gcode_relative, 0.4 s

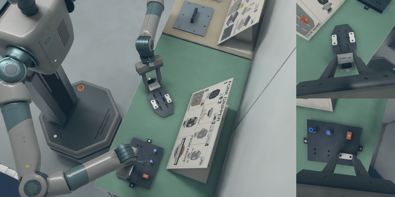R 575 -345 29, 0 0 -100, 0 -100 0, 53. L 532 96 34, 29 -28 -92, -69 -72 0, 60. Base. Camera 770 -591 1415, -16 40 -90, 94 35 -1

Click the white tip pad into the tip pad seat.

T1 G91 G1 X8.3 Y38.8 Z40.9 A0.3 B0.3 C-5.3 S43.0
T2 G91 G1 X0.0 Y0.0 Z0.0 A0.0 B0.0 C0.0 S49.7
